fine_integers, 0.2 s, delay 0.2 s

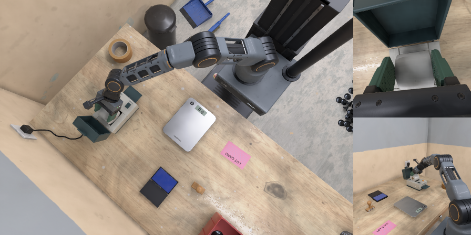R 665 -349 1019, 67 0 -75, 0 -100 0, 62. Camera 605 3 1967, -13 -11 -99, -65 76 0
66543,-34930,101875,29335,-50,11191,6178

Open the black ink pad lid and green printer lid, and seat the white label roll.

66435,-34890,98665,29333,-58,11195,4937
